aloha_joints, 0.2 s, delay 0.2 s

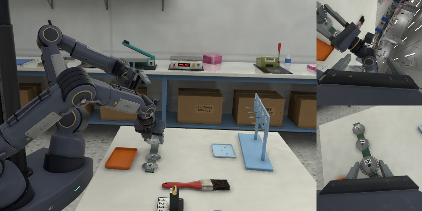R joints -42 65 22 72 -10 35 144, 347 354 55, -8 60 -80, 100 9 -3, 59. L joints 17 -26 -31 124 49 70 -3, 311 309 251, 74 -59 -31, 42 5 91, 109. Torso joints 397. Base. Camera 864 -800 566, -38 88 -28, 92 40 2
[0.290, -0.455, -0.539, 2.164, 0.853, 1.226, -0.044, 0.99, -0.728, 1.131, 0.393, 1.257, -0.178, 0.615, 2.512, 0.53, 0.397, 0.000, 0.000, 0.000]

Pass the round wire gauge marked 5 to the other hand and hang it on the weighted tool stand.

[0.198, -0.481, -0.413, 2.278, 0.847, 1.063, -0.263, 0.86, -0.508, 0.992, 0.506, 1.403, -0.016, 0.667, 2.496, 0.42, 0.397, 0.000, 0.000, 0.000]
